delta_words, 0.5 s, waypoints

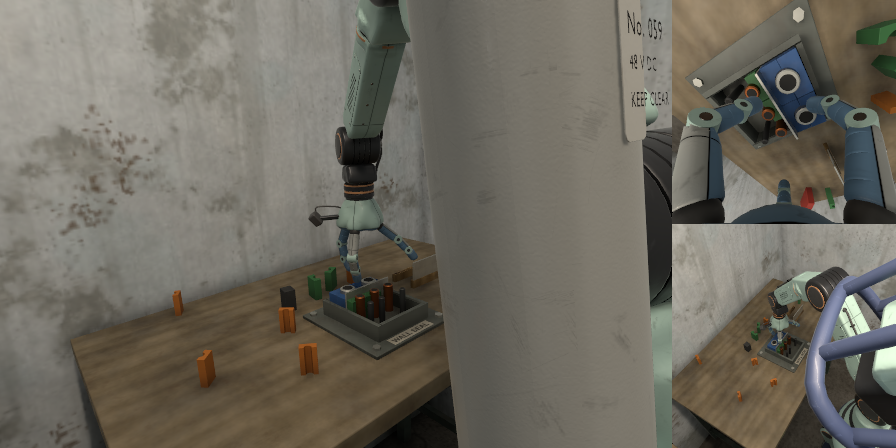R 36 291 793, -1 100 1, 33 -1 94, 106, tips 0 -35 147, 31 18 147, -96 56 128. Base. Camera 397, -1 24 97, 100 6 0

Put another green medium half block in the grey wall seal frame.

R left 27 away 25 ccw 58 tipright 1 close 1t500500500i500500500m499501498 B500500500
